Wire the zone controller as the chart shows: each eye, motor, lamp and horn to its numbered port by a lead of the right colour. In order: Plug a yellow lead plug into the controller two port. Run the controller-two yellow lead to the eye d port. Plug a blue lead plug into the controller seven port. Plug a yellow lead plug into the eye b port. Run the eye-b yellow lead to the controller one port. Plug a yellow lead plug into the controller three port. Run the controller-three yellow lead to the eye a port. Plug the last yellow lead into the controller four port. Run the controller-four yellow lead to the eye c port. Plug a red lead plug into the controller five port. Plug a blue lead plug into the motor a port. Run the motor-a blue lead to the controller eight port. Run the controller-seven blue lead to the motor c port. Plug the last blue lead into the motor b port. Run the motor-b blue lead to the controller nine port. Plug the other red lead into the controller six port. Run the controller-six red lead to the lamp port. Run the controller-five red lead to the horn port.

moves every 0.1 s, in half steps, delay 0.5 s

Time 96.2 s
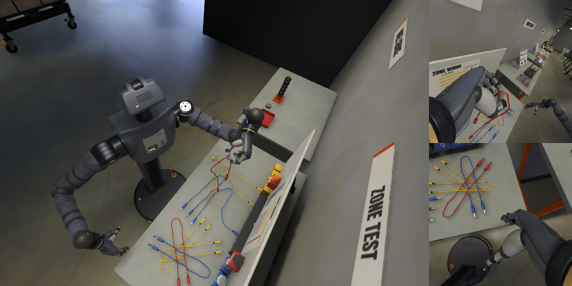C555 R409793294524577559540548422096t515488623i521606624m504606625r487607622l472604602e333760341 L529675351423553464458500591000t518463607i519450608m506455563r490457556l478458551e552726418

hold
hold
hold
hold
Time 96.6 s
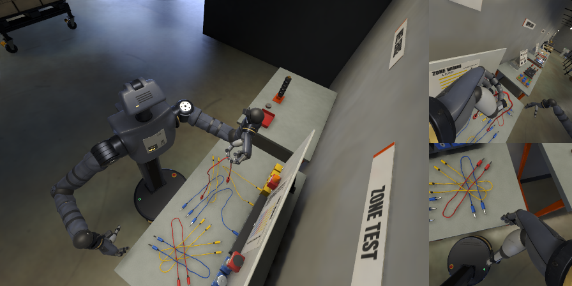C555 R409793294524577559540548422096t515488623i521606624m504606625r487607622l472604602e333760341 L529675351423553464458500591000t518463607i519450608m506455563r490457556l478458551e552726418

hold
hold
hold
hold
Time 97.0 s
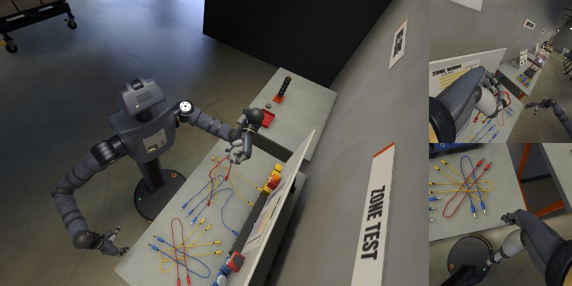C555 R409793294524577559540548422096t515488623i521606624m504606625r487607622l472604602e333760341 L529675351423553464458500591000t518463607i519450608m506455563r490457556l478458551e552726418

hold
L506500508500496500500
L512500519500494500500
L523500534500490500500e516498547
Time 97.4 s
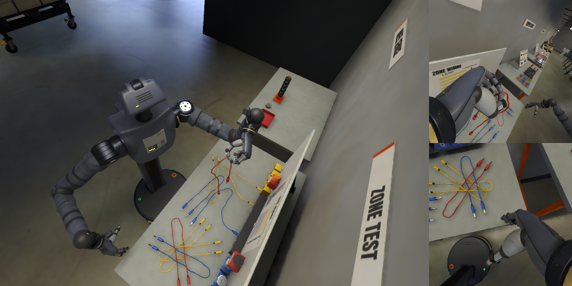C555 R409793294524577559540548422096t515488623i521606624m504606625r487607622l472604602e333760341 L529675351423553464458500591000t518463607i519450608m506455563r490457556l478458551e552726418

L532500548500484500500e520498564
L541500562500480500500e517502570
L546500569500478500500
L547498570500478500500
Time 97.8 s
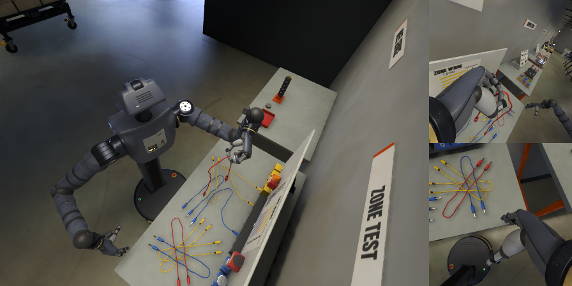C555 R409793294524577559540548422096t515488623i521606624m504606625r487607622l472604602e333760341 L530675352424553463456500590000t518463607i519450608m506455563r490457556l478458551e552726418

L547500570500478500500e509498579
L547500570500476500500e506496595
L548500571500476500500
L547498573500478500500
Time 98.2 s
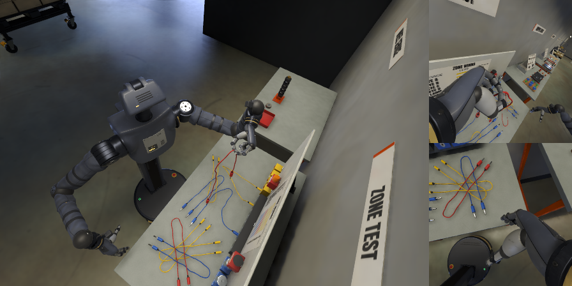C555 R409793294524577559540548422096t515488623i521606624m504606625r487607622l472604602e333760341 L537675362429553454446500584000t518463607i519450608m506455563r490457556l478458551e555726430

L547500570501478501500
L547500567503476500500
L545500569501476499500
L539500573500478500500
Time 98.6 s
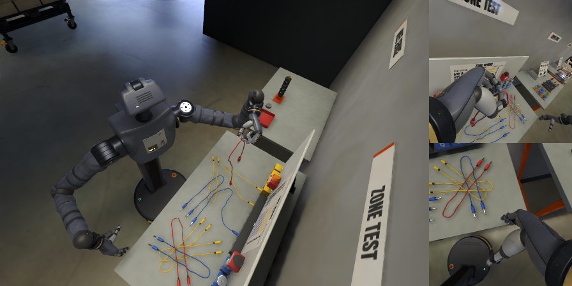C555 R409793294524577559540548422096t515488623i521606624m504606625r487607622l472604602e333760341 L548675376438553442432500573000t518463607i519450608m506455563r490457556l478458551e557727447

L530502577500478500500e477498582
L520504578501478499500e474500579
L509504582501478499500e476506559
L501504582501480501500e475512551
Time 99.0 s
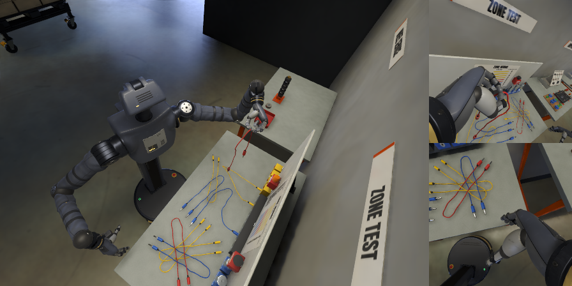C555 R409793294524577559540548422096t515488623i521606624m504606625r487607622l472604602e333760341 L559675391449553433420500560000t518463607i519450608m506455563r490457556l478458551e556727461

L498506582503480500500e474512549
L495506585503480500500e475512542
L494506587501480499500e477512534
L494506584501480499500e480512528
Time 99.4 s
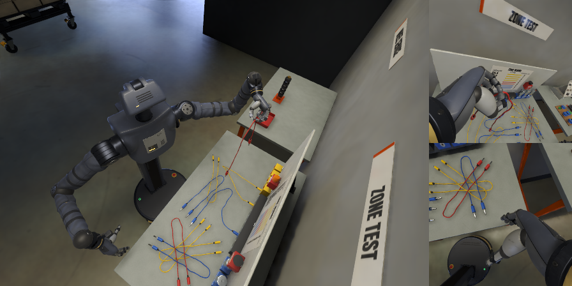C555 R409793294524577559540548422096t515488623i521606624m504606625r487607622l472604602e333760341 L565676407461553425411500546000t518463607i519450608m506455563r490457556l478458551e552727477

L494506584503482500500e481510526
L494506584503482500500e481506526
L495506585503480500500e481508523
L495506585503480500500e477508528
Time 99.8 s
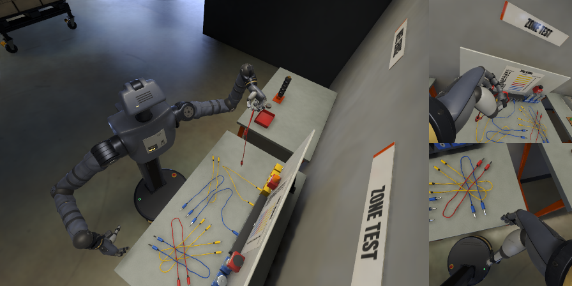C555 R409793294524577559540548422096t515488623i521606624m504606625r487607622l472604602e333760341 L565677425473553420405500532000t518463607i519450608m506455563r490457556l478458551e547730486

L495508585501480501500e465502544
L495512579503482500500e457508550
L495516571503484500500e457510544
L495530555506488500500e460522531
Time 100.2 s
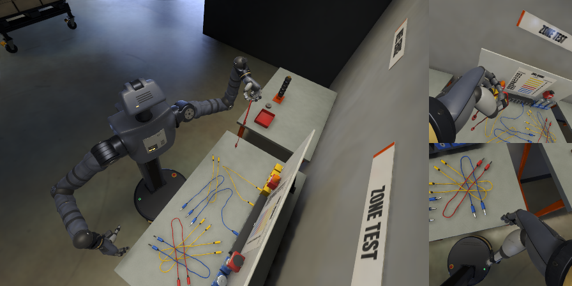C555 R409793294524577559540548422096t515488623i521606624m504606625r487607622l472604602e333760341 L564678443485554417402500518000t518463607i519450608m506455563r490457556l478458551e542732492

L497548538508494500500e461534522
L501564520510498501500e456546519
L502574507510502501500e443554521
L506580500511506499500e436550523
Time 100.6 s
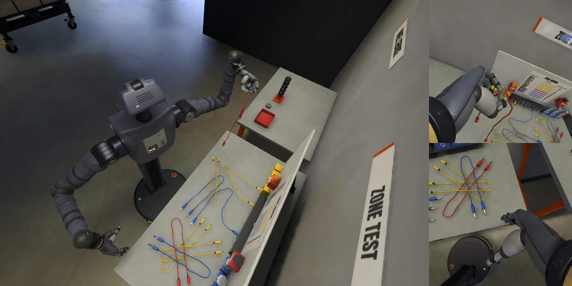C555 R409793294524577559540548422096t515488623i521606624m504606625r487607622l472604602e333760341 L564680461497555417400501504000t518463607i519450608m506455563r490457556l478458551e536734500

L511582497513506501500e429546524
L522586491513506501500e428534526
L533588484514508499500e443530515
L544592478513510498500e463528502
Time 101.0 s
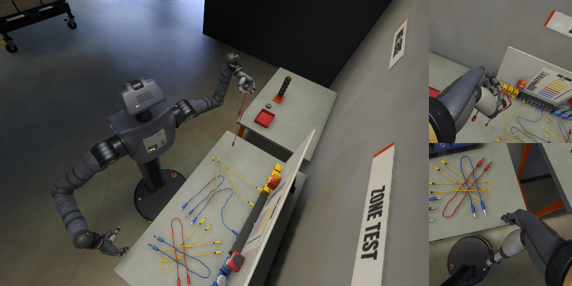C555 R409793294524577559540548422096t515488623i521606624m504606625r487607622l472604602e333760341 L564692468500560420400500500000t518463607i519450608m506455563r490457556l478458551e527741506

L553594475513510498500
L558594475514510499500
L558594475515510498500
L557594473514510497500e504520484
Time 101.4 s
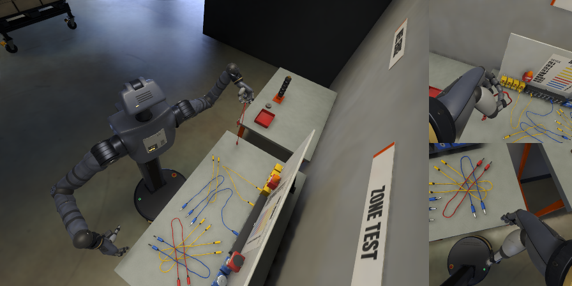C555 R409793294524577559540548422096t515488623i521606624m504606625r487607622l472604602e333760341 L567710467496567426400500505000t518463607i519450608m506455563r490457556l478458551e512750511

L557594473514510497500
L558594472514510497500
L557594473514508497500
L556592475514508497500
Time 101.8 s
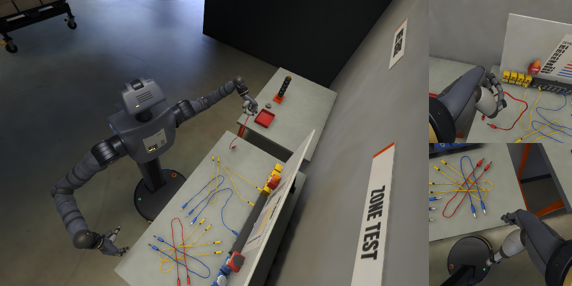C555 R409793294524577559540548422096t515488623i521606624m504606625r487607622l472604602e333760341 L578730462491574433401500513000t518463607i519450608m506455563r490457556l478458551e507755511

L556590475514510497500
L556588478513510495500
L553588481511510494500
L550586484510510495500
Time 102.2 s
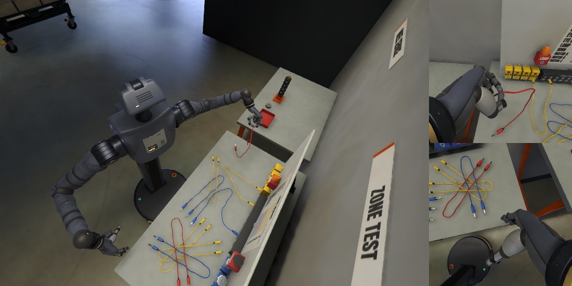C555 R409793294524577559540548422096t515488623i521606624m504606625r487607622l472604602e333760341 L590751456487581442402500521000t518463607i519450608m506455563r490457556l478458551e508757508

L550584484510510495500
L550584484510510495500
L549584485510508495500
L550584486510508495500
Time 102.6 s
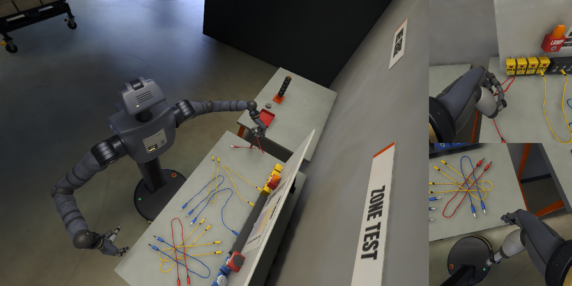C555 R409793294524577559540548422096t515488623i521606624m504606625r487607622l472604602e333760341 L601771452485586451404500529000t518463607i519450608m506455563r490457556l478458551e513757505

L550584486510510495500
L549582485510510495500
L546578485508508494500
L539570487508506494500
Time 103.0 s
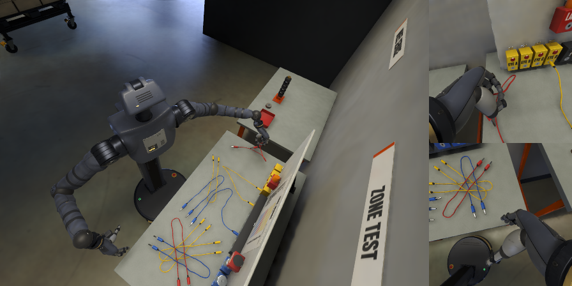C555 R409793294524577559540548422096t515488623i521606624m504606625r487607622l472604602e333760341 L611790449483589458407499537000t518463607i519450608m506455563r490457556l478458551e520757500

L532560492508504494500
L524550495507502495500
L515542498506502497500
L511536500506500497500
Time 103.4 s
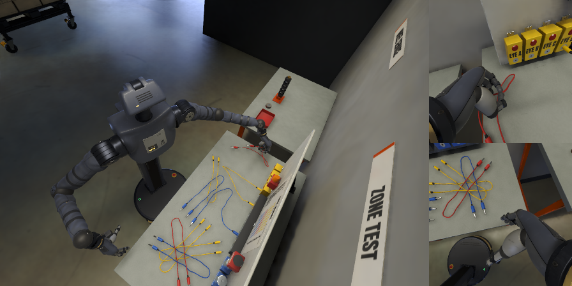C555 R409793294524577559540548422096t515488623i521606624m504606625r487607622l472604602e333760341 L621808446483592466410499544000t518463607i519450608m506455563r490457556l478458551e530758489

L508530500
L506520500503500497500
L504512498
hold
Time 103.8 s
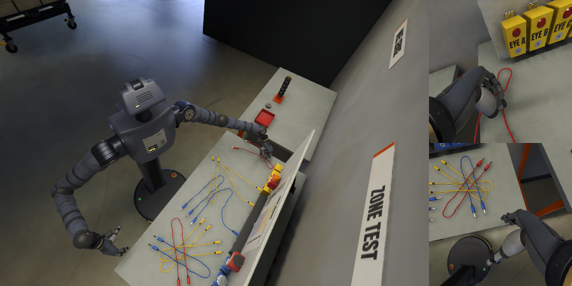C555 R409793294524577559540548422096t515488623i521606624m504606625r487607622l472604602e333760341 L627821444484594471411500546000t518463607i519450608m506455563r490457556l478458551e537759476

L500502500
hold
hold
L496492496
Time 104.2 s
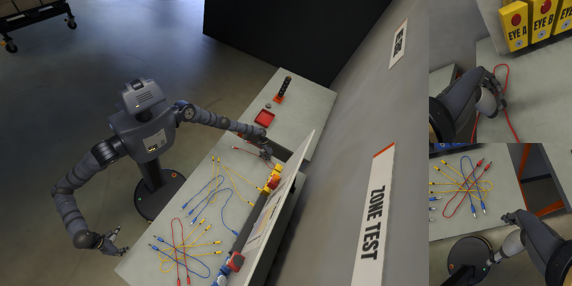C555 R409793294524577559540548422096t515488623i521606624m504606625r487607622l472604602e333760341 L629826444486595473412500547000t518463607i519450608m506455563r490457556l478458551e540758470

L490484491
L479474484499500501500
L471464479496500502500
L465458473494500503500
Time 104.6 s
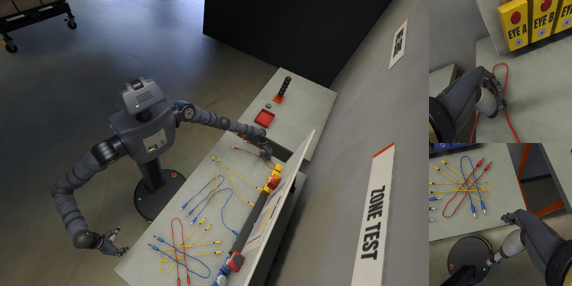C555 R409793294524577559540548422096t515488623i521606624m504606625r487607622l472604602e333760341 L629827444486595473412500547000t518463607i519450608m506455563r490457556l478458551e540758470

L462458471
L462460468497500503500e474500544
L459466465497500503500
L457474461
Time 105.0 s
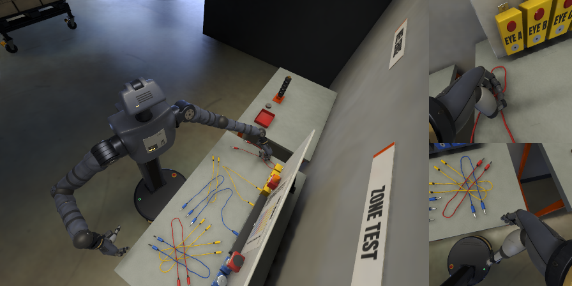C555 R409793294524577559540548422096t515488623i521606624m504606625r487607622l472604602e333760341 L626823442486595473411500547000t518463607i519450608m506455563r490457556l478458551e537761474

L456480459
L454482458
L457486461
L470498473
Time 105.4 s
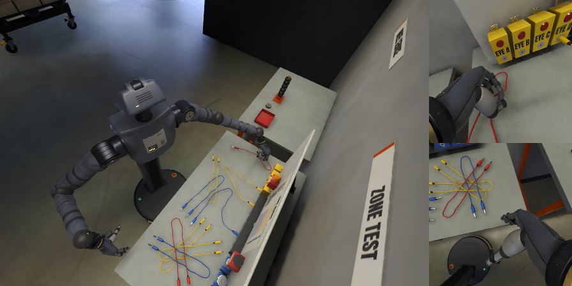C555 R409793294524577559540548422096t515488623i521606624m504606625r487607622l472604602e333760341 L618814435484594471411500546000t518463607i519450608m506455563r490457556l478458551e530762484

L487512488
L504528504500500500500
L519538518501500499500
L525544526504500498500
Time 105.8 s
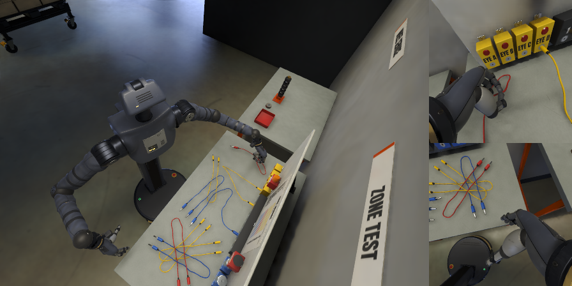C555 R409793294524577559540548422096t515488623i521606624m504606625r487607622l472604602e333760341 L608810427484594470411500546000t518463607i519450608m506455563r490457556l478458551e525763490

L528544526
L525546526504500498500
L524540524503500497500
L519530518
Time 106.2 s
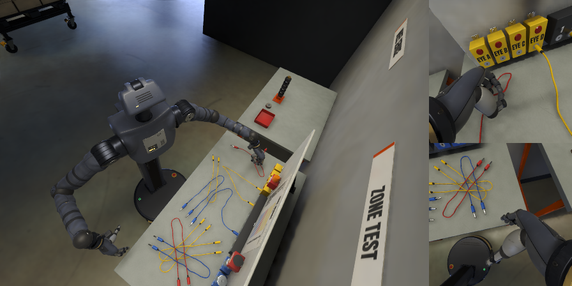C555 R409793294524577559540548422096t515488623i521606624m504606625r487607622l472604602e333760341 L607813425484594470411500546000t518463607i519450608m506455563r490457556l478458551e523765490

L513520512501500499500
L506510505
L501502501
hold
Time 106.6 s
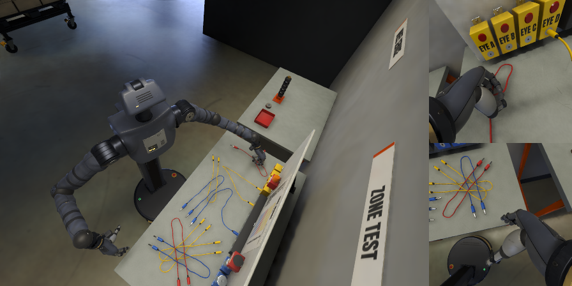C555 R409793294524577559540548422096t515488623i521606624m504606625r487607622l472604602e333760341 L612823430485595473411499546000t518463607i519450608m506455563r490457556l478458551e525766485

hold
L502490504500496500500
L505478510499494501500
L508460515496490502500
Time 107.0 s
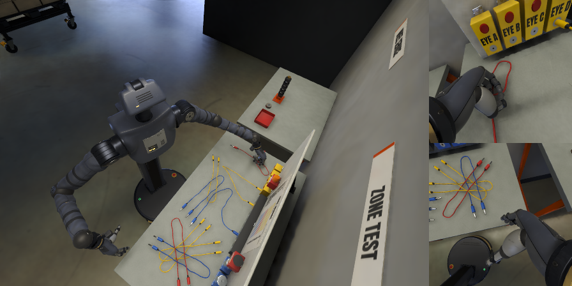C555 R409793294524577559540548422096t515488623i521606624m504606625r487607622l472604602e333760341 L615827433486595473411500547000t518463607i519450608m506455563r490457556l478458551e527767482

L509446522494484503500
L513432528493480502500
L513422531492478503500
L511418529492476503500
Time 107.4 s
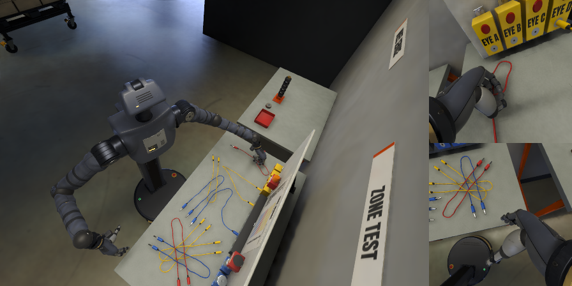C555 R409793294524577559540548422096t515488623i521606624m504606625r487607622l472604602e333760341 L615825433486595473411500545000t518463607i519450608m506455563r490457556l478458551e527767483

L510418525492472503500
L504420517493468502500
L500420511492466500500
L496422507492464500500
